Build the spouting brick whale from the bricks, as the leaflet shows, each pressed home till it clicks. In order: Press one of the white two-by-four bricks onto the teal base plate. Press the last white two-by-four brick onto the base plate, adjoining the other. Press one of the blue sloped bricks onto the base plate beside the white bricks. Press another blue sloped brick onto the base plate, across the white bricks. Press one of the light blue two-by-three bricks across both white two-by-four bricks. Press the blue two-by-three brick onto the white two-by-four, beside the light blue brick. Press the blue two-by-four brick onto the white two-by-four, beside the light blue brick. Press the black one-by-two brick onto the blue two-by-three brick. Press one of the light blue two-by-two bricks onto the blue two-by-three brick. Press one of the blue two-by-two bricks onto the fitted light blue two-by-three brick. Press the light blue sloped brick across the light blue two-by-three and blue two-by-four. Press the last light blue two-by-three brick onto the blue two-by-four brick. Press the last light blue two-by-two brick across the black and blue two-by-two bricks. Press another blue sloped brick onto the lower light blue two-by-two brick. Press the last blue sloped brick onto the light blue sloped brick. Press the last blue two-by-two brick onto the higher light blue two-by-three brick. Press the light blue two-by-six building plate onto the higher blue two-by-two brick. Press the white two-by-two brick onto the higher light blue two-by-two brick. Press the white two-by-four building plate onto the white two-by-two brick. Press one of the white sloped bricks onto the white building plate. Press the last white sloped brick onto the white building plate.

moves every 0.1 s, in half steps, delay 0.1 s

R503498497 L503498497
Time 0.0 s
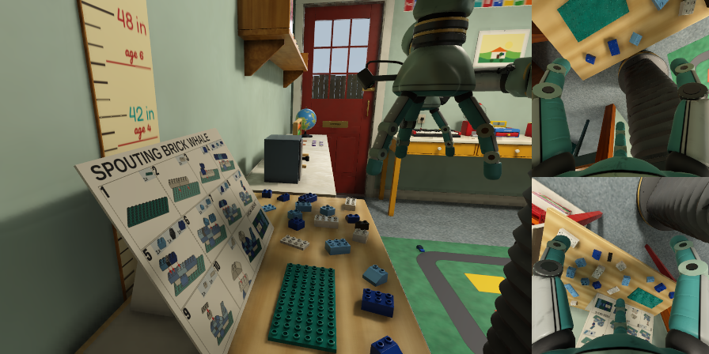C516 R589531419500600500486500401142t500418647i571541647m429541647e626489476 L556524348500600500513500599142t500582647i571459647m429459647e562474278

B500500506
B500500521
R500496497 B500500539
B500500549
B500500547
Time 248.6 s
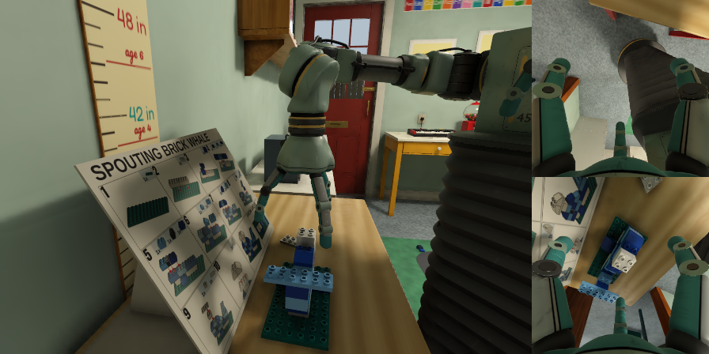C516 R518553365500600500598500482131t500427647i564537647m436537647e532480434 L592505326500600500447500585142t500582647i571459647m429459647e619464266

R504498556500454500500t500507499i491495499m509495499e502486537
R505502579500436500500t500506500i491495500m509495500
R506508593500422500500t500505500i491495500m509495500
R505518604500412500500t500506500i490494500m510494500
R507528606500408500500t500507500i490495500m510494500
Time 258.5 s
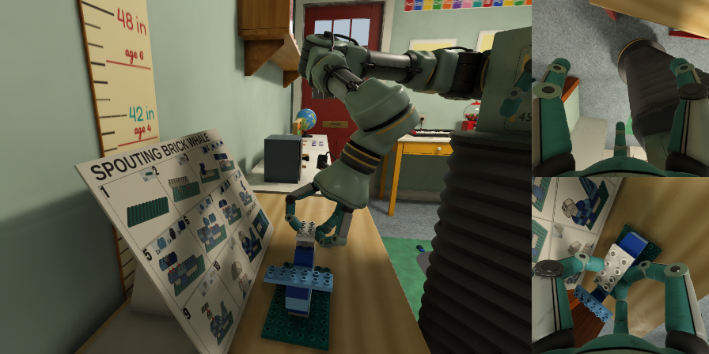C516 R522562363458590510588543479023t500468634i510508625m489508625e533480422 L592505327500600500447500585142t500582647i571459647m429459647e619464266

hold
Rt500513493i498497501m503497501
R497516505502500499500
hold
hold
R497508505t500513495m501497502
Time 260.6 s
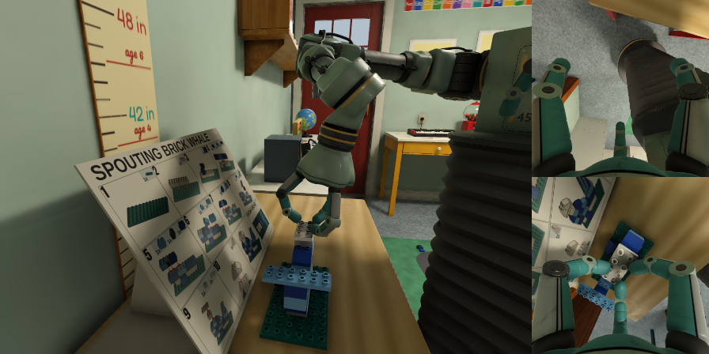C516 R520556364485599504596516478025t500476632i516510633m483509633e532479430 L592505327500600500447500585142t500582647i571459647m429459647e619464266

R493490504491500466500t500506500i496498500m504498500
Rt500505501
Rt500505500
R503498503t500504500
Rt500501499i498498499m502499499
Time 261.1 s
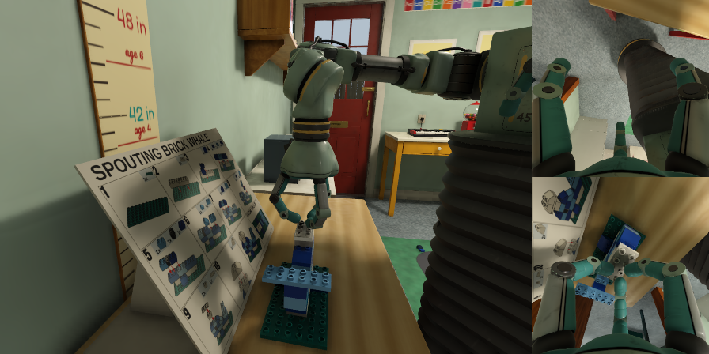C516 R519555364500600500598500478016t500483633i513508633m487507633e532481433 L592505326500600500447500585142t500582647i571459647m429459647e619464266

Rt500504498i494496496m506496496
Rt500501500i498499499m502499499
Rt500504498i495497497m505497497
Rt500500501i503502502m497502502
Rt500500501
hold
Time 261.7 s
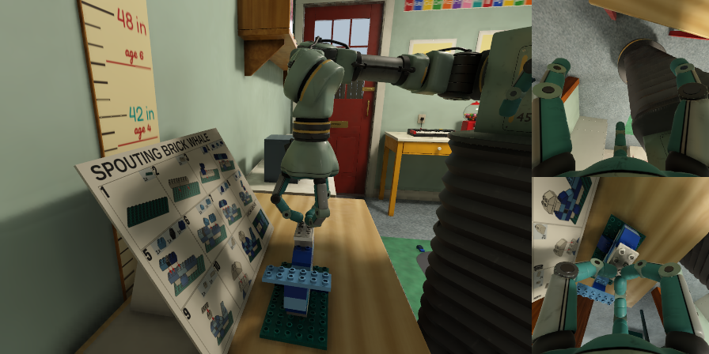C516 R519555364500600500597500478008t500486631i509505631m491505631e532481433 L592505326500600500447500585142t500582647i571459647m429459647e619464266

hold
R500504503
R497508505
R497510505
R498510504
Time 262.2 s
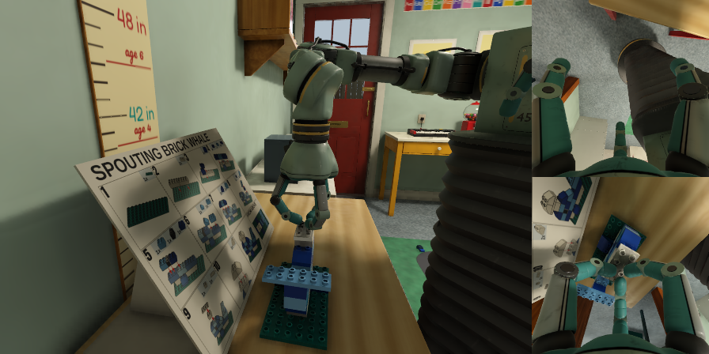C516 R519557364500600500598500478012t500485632i512507632m488507632e532482433 L592505326500600500447500585142t500582647i571459647m429459647e619464266

R500510503
R503512503
R503510503
R503510503
R501510504i501501501
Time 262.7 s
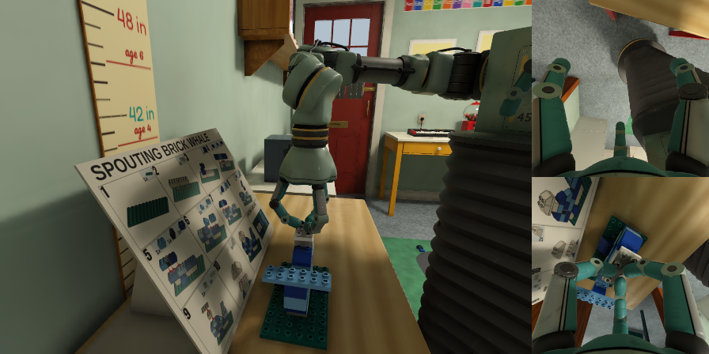C516 R519558364499600500597501478012t500485632i512507632m488507632e532483433 L592505326500600500447500585142t500582647i571459647m429459647e619464266

Rm499501501
hold
Rm499501502
Ri502501502
Rt500499501
R501498504t500499502
R501488504m498501503
R501478504i502501503
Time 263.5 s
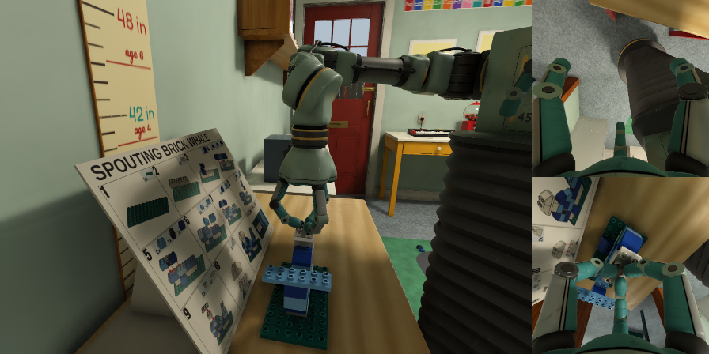C516 R519558364500600500597500478013t500485633i513507633m488507633e532482433 L592505326500600500447500585142t500582647i571459647m429459647e619464266

R503468503i501500501
R503464503t500500499i499500499m500500499
R504466502m501499498
R503474503
R501480502
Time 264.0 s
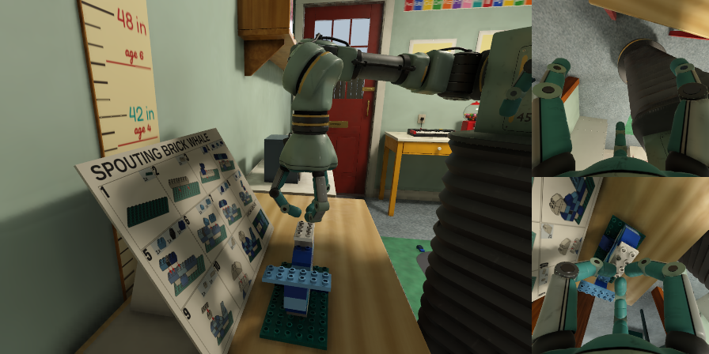C516 R519552364500600500598501478014t500485633i513508633m487507633e532479433 L592505326500600500447500585142t500582647i571459647m429459647e619464266

hold
R501492502
R503496503
hold
hold
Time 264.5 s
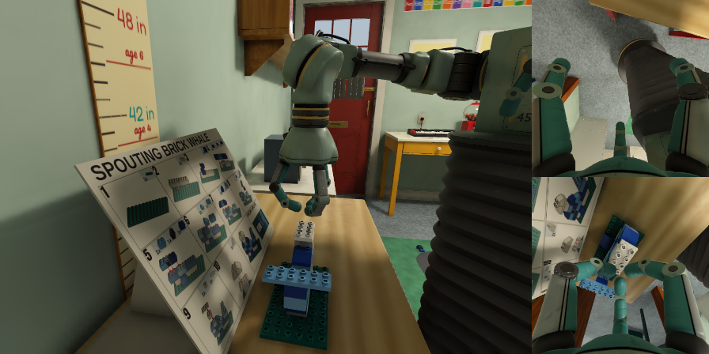C516 R519550364500600500597500478014t500485633i513508633m487507633e532478433 L592505326500600500447500585142t500582647i571459647m429459647e619464266

hold
Rt500492506i507503506m493504506
Rt500474515i525514516m475514516
Rt500453516i544525516m456526516
Rt500447509i546527509m454527509
Rt500461501i537522499m463522499
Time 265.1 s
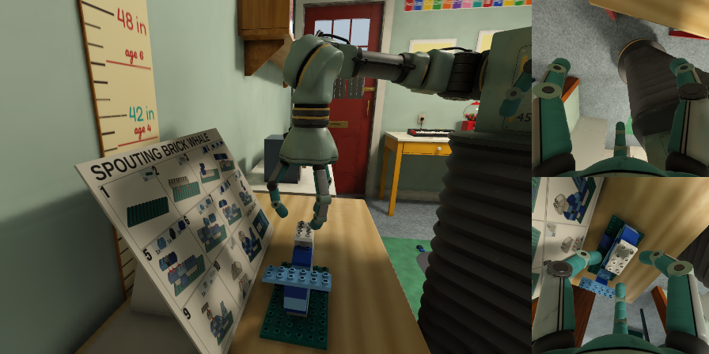C516 R519550364500600500597500478100t500442650i550529650m450529650e532478433 L592505326500600500447500585142t500582647i571459647m429459647e619464266

Rt500478497i521512496m479512496
Rt500489497
Rt500494498
Rt500496499
Rt500505500i497498500m504498500
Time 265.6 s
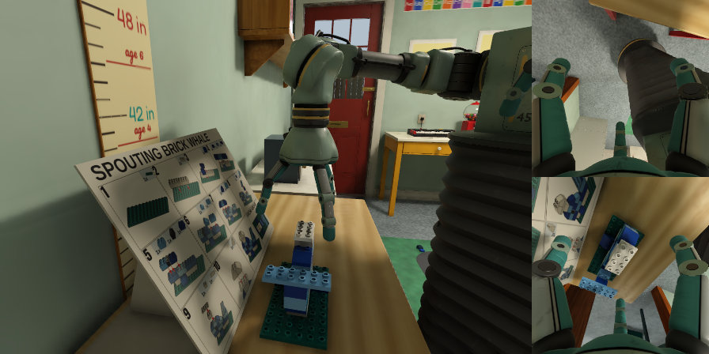C516 R519550364500600500597500478142t500418646i571541647m429541647e532478433 L592505326500600500447500585142t500582647i571459647m429459647e619464266

Rt500515500i490494500m510494500
Rt500513500i490494500m510494500
Rt500510500i491495500m510494500
Rt500505500i491495500m510494500
Rt500504500i490495500m510494500
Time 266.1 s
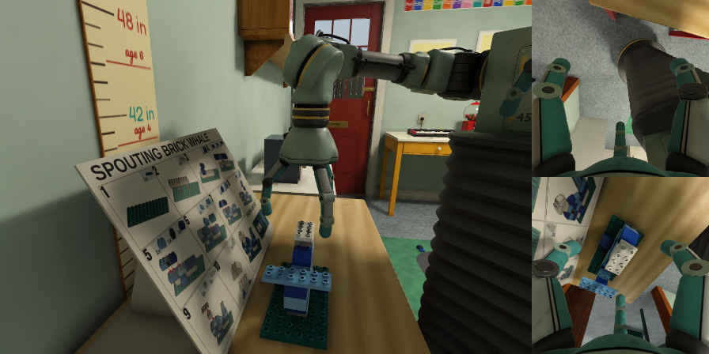C516 R519550364500600500597500478117t500433647i558533647m443533647e532478433 L592505326500600500447500585142t500582647i571459647m429459647e619464266

Rt500505500i491495500m509495500
Rt500506500i497498500m504498500
Rt500507500i497498500m503498500
Rt500501500i499499500m501499500
Rt500501500i492495500m508495500
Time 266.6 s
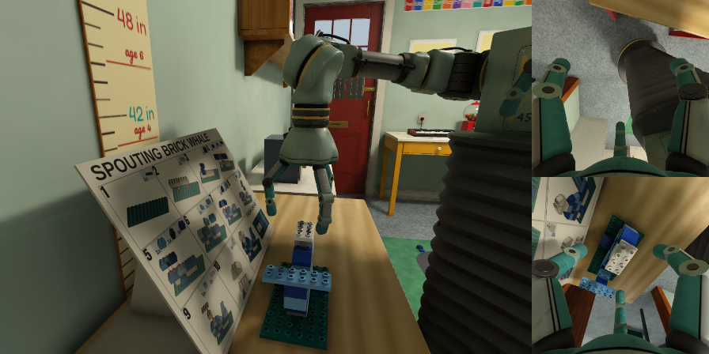C516 R519550364500600500597500478099t500441647i550529647m451528647e532478433 L592505326500600500447500585142t500582647i571459647m429459647e619464266

Ri498499500m501499500
Rt500505500
Rt500508500i493496500m506497500
Rt500503500i501501500m498501500
Rm498501500
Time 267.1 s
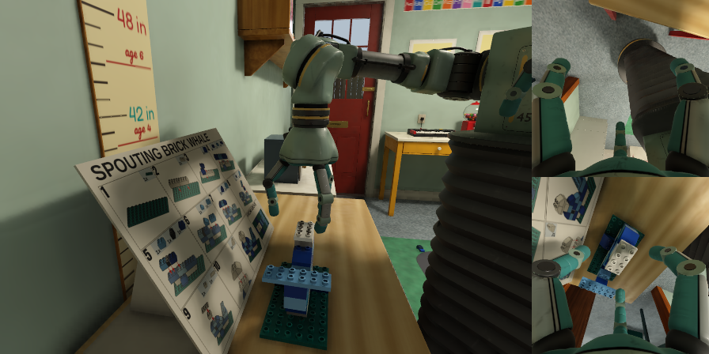C516 R519550364500600500597500478087t500447647i544525647m456525647e532478433 L592505326500600500447500585142t500582647i571459647m429459647e619464266

hold
hold
hold
R501498514t500504500i497498500m503498500
R501496533500502500500t500512500i490494500m510495500
R498496564498506501500
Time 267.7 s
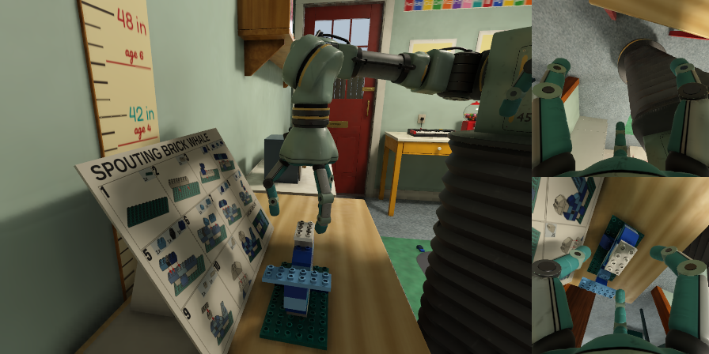C516 R519550366500600500597500478087t500449647i545526647m455526647e532477435 L592505326500600500447500585142t500582647i571459647m429459647e619464266

R495496592500508503500t500511500i490494500m510494500
R489498623500510503500t500512500i490494500m510494500
R485500642500510503500t500512500i489494500m511494500
R476504654500512503500t500505499i494497499m506497499
R470508656501512504500t500515495i481489493m519489493
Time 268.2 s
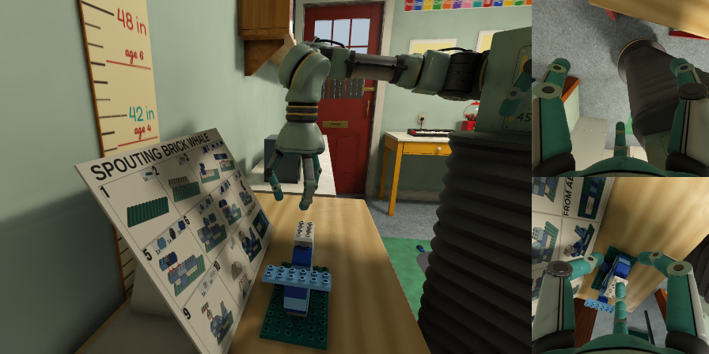C516 R516550387498600500596502472054t500466647i531518647m469518647e534477453 L592505326500600500447500585142t500582647i571459647m429459647e619464266

R462510655501512504500t500504499i496497499m504498499
R456512655501512504500t500514496i484491494m515491494
R448514651501512504500t500495502i506503503m494503503e544512591
R441518649501512504500t500495502e541512575
R436520646501512504500e535512559
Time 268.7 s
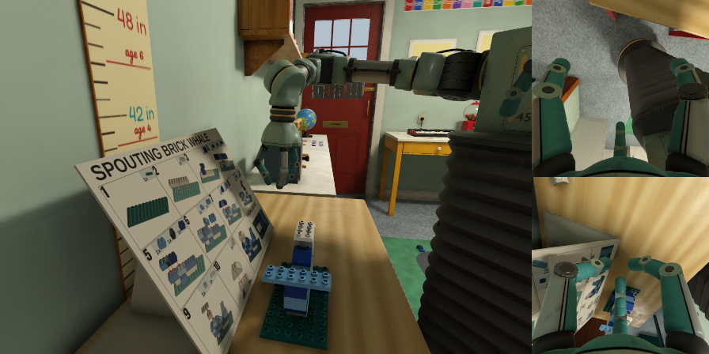C516 R506553423494600500592505462037t500472645i522513645m477513645e546480483 L592505327500600500447500585142t500582647i571459647m429459647e619464266

R431524642501512504500
R427528638501512504500
R421534634501512504500
R419544628501510504500
R420552620501510504500
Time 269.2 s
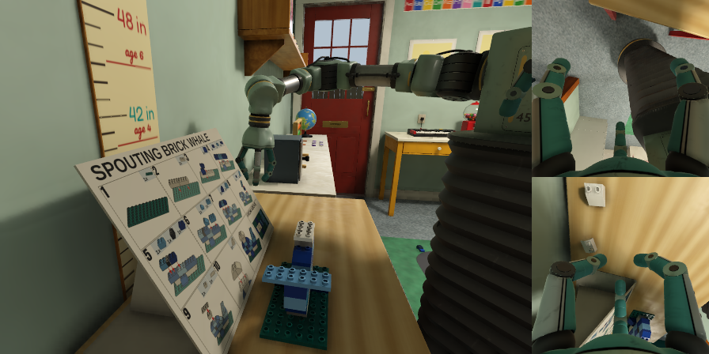C516 R490560452492600501589507455045t500469647i526515647m473515646e552485491 L592505327500600500447500585142t500582647i571459647m429459647e619464266

R432562600501508504500
R446564576500506503500
R467556545500504503500
R483542524
R496524508
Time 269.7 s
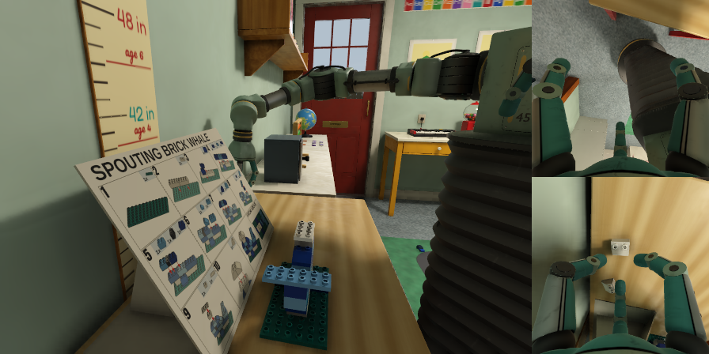C516 R479572467491600501587509451045t500469647i527515647m473515646e549491488 L592505326500600500447500585142t500582647i571459647m429459647e620465266

hold
hold
hold
hold
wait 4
R501512502
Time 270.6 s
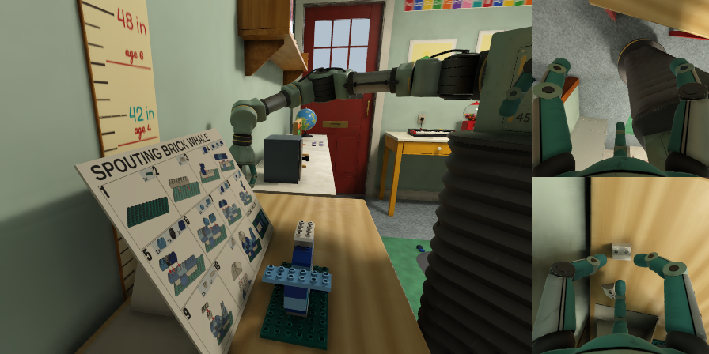C516 R479573467490600502586509451045t500469647i527515647m473515646e549492488 L592505326500600500447500585142t500582647i571459647m429459647e620465266

R501526502
R501536502
R501534502
R503526503
R501516502
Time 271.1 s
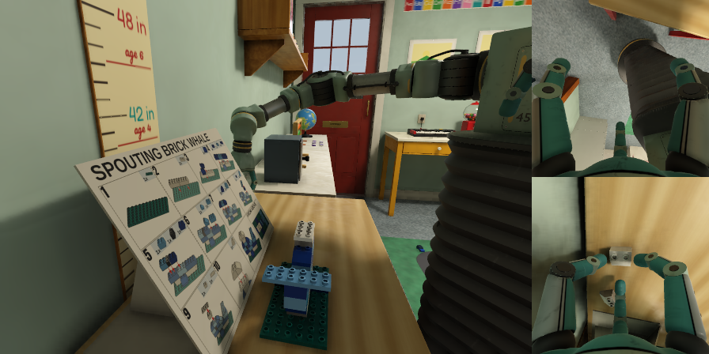C516 R479580467491600502586509451045t500469647i527515647m473515646e548495486 L592505326500600500447500585142t500582647i571459647m429459647e620465266

hold
hold
hold
Rt500504500i496498500m503498500
R501500502t500512500i490494500m510494500
Rt500512500i490494500
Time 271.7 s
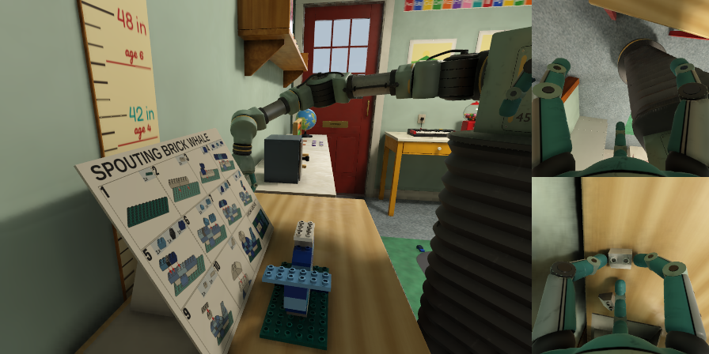C516 R479581467490600501586509450042t500471647i525514647m474515646e548495486 L592505326500600500447500585142t500582647i571459647m429459647e620465266

Rt500503500i498499500m502499500
Rt500504497i493495496m504498497
R504502502t500509494i486490491m510495493
Rt500514493i482487489m515492491
Ri485487491m511493494
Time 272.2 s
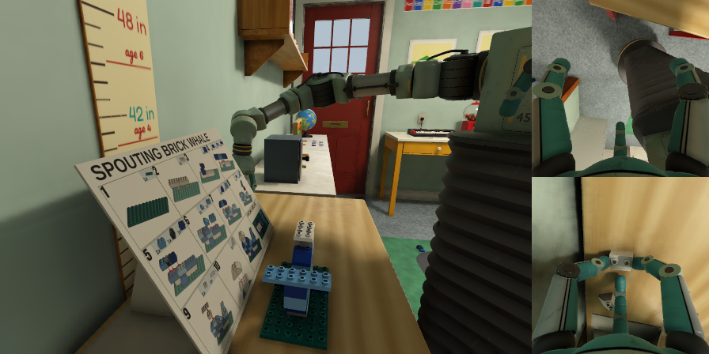C516 R479581467490600502586509451024t500476646i518515645m489507641e548495486 L592505326500600500447500585142t500582647i571459647m429459647e620465266

Rt500515494i486484492m507496497
Ri489483493
Ri489482492m501500500
Ri489481492
Ri489480491
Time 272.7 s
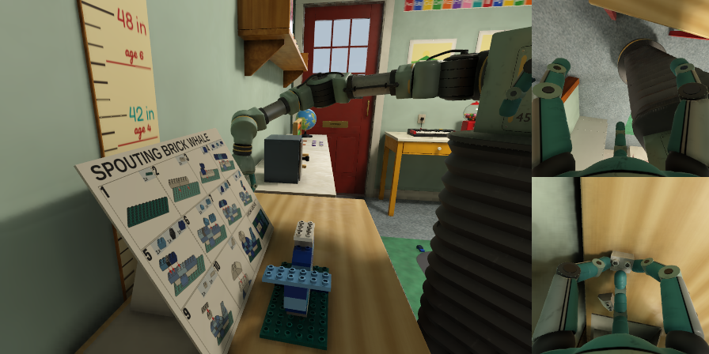C516 R479581467490600502586509451019t500477646i516516645m495503638e548495486 L592505326500600500447500585142t500582647i571459647m429459647e620465266

hold
R501498502i490479491
R501490502
R503476500
R507454496500496500500
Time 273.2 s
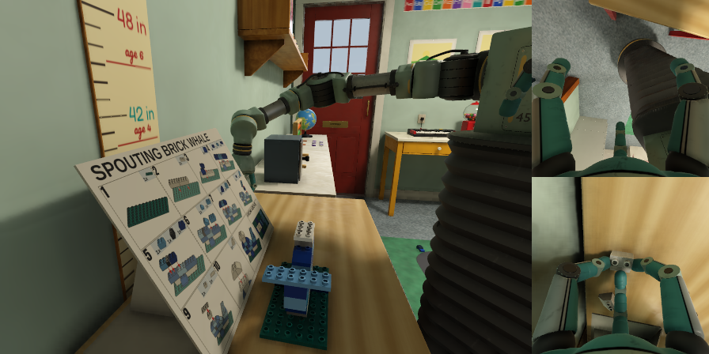C516 R478580467490600502586509451019t500477646i517515645m495503638e548495486 L592505326500600500447500585142t500582647i571459647m429459647e620465266

R514436489500488500500
R531424469502468499500i490479492m501499500
R548422448503448497500e509456511
R564428427505428493500
R570438412505416493500
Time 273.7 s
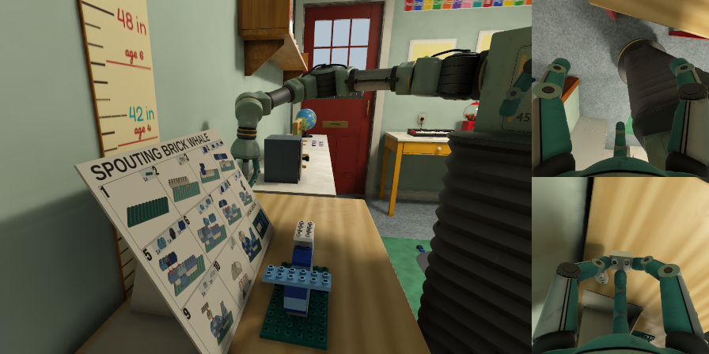C516 R485565459491600501596509475019t500477646i520513646m495503638e551486491 L592505327500600500447500585142t500582647i571459647m429459647e619464266

R573452404505408493500
R572460402503404495500
R570466399502402493500
R567470399502402493500
R562474395501402494500e468470449
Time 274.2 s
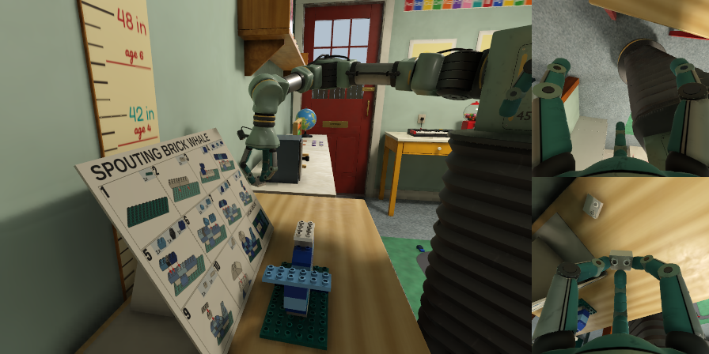C516 R499557439495600499593505537019t500477646i520513647m496502638e551482491 L592505326500600500447500585142t500582647i571459647m429459647e619464266

R557478396501402494500e465472441
R553480394499400496500
R550482394499400496500
R546484392496400495500
R541486392496400495500
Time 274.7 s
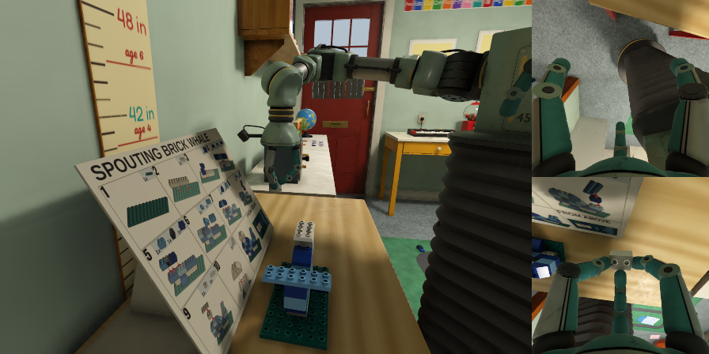C516 R511552414500600498537502593019t500477646i520513647m496502638e543476477 L592505326500600500447500585142t500582647i571459647m429459647e619464266

R536488390495400497500
R532490391495400497500t499514494i487480490
R529492391493398498500
R524492390492400499500
R521494393492402499500
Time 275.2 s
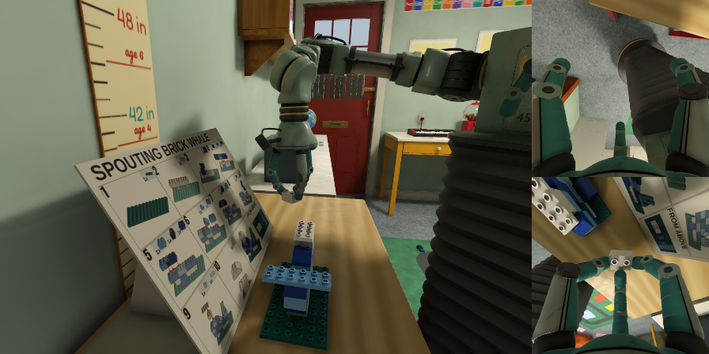C516 R518550390505600496464506593019t500477646i520513647m496502638e536473458 L592505326500600500447500585142t500582647i571459647m429459647e619464266

R516498399492408499500
R511498413492422499500
R505500431493436501500
R503504453496458501500
R503506475497474500500
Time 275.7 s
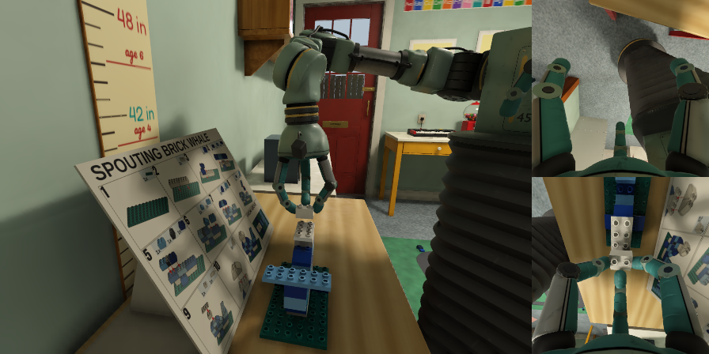C516 R520550371508600495420509560019t500477646i520513647m496502638e533473442 L592505326500600500447500585142t500582647i571459647m429459647e619464266

R502506490
R502502499497496500500
hold
R501498504498500501500
hold
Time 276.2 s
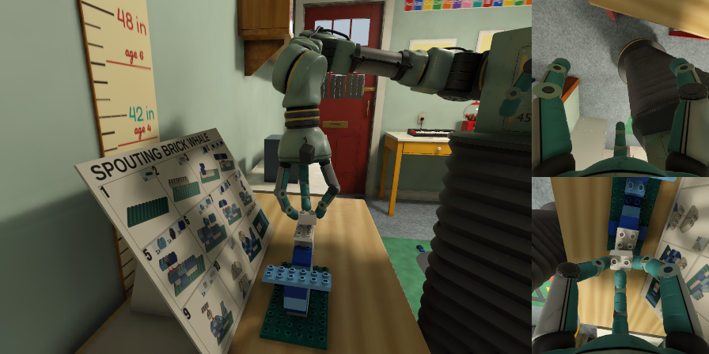C516 R520551370508599494417510556019t500477646i520513647m496502638e533474440 L592505327500600500447500585142t500582647i571459647m429459647e619464266

R503498503501502502500
R502504506504514502500
R502510506507524505500
R502514506507524505500
R504510505
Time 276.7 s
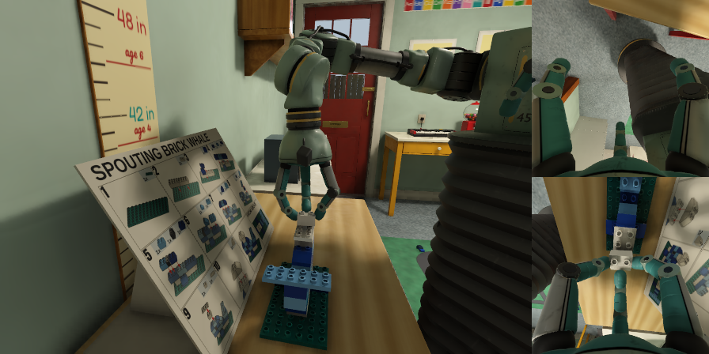C516 R520552370506600496422507563019t500477646i520513647m496502638e533473440 L592505326500600500447500585142t500582647i571459647m429459647e619464266

Re500498487
hold
R501504504
hold
hold
R501502504
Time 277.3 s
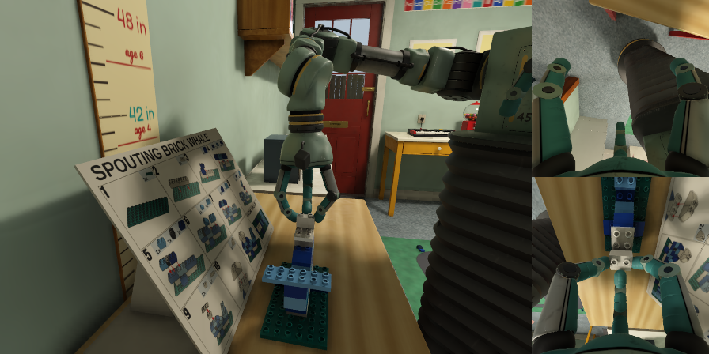C516 R520553370505600496425506565019t500477646i520513647m496502638e533473439 L592505326500600500447500585142t500582647i571459647m429459647e619464266

R501502507
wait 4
R503502503
hold
hold
R501504502504500499500
R502508499509500498500
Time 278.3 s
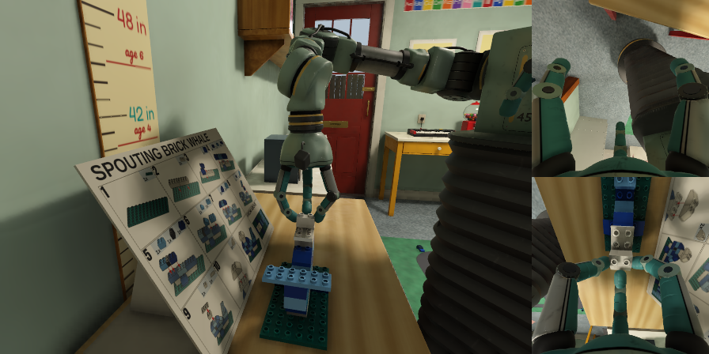C516 R520553370505600496425506566019t500476646i520513647m496502638e533473439 L592505326500600500447500585142t500582647i571459647m429459647e619464266

R502510499513500497500
R502512499513498497500
R502512499512498495500
R501514502510498497500
R501518502
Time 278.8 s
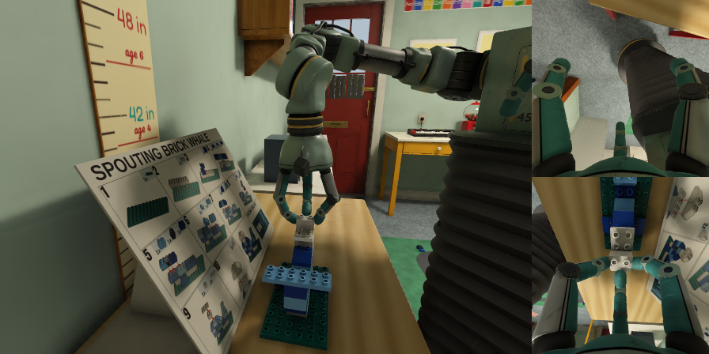C516 R520554370507600504425502566019t500477646i520513646m496502638e533472433 L592505326500600500447500585142t500582647i571459647m429459647e619464266

R501520502
Rt499513495i488478490m500501500
Rt500514495i483487491
hold
hold
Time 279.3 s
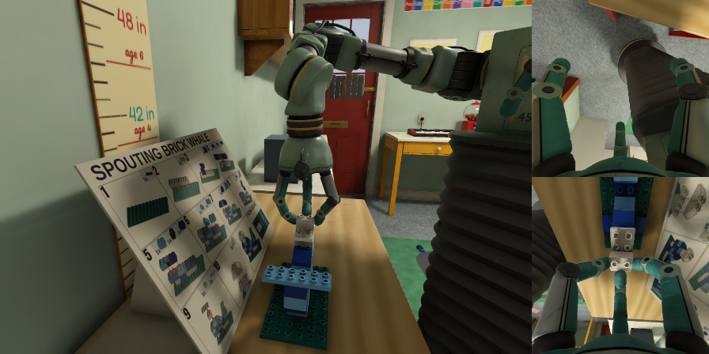C516 R520554370507600506424501565019t500478645i518515645m495503639e533472431 L592505327500600500447500585142t500582647i571459647m429459647e619464266

hold
R501508504t500510496i488489494m501499500
R501502504t500503499i496496499m500499500
R501500504t500499500i501500500m499500500
Rt500498500i502500500m498501500
R501498504t500497500i503501500m497502501
